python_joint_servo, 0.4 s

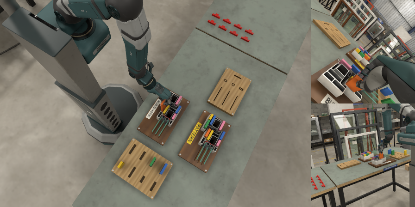R joints 92 50 134 -49 -4, 60 -439 988, -5 -15 -99, 3 -99 15, 6, tips 15 35 124, 20 56 125, 4 56 125. Torso joints 862. Base. Camera -276 -583 1960, 29 17 -94, 54 -84 2
arm.servo_j([1.600, 0.873, 2.337, -0.863, -0.076])
arm.gripper.move(0.006)
arm.move_thumb(0.015, 0.035, 0.124)
arm.move_index(0.020, 0.056, 0.125)
arm.move_middle(0.004, 0.056, 0.125)
torso.move(0.862)
base.move(0.000, 0.000, 0.000)

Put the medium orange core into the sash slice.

arm.servo_j([1.602, 0.839, 2.258, -0.634, -0.066])
arm.gripper.move(0.000)
arm.move_thumb(0.016, 0.049, 0.120)
arm.move_index(0.020, 0.047, 0.122)
arm.move_middle(0.004, 0.052, 0.123)
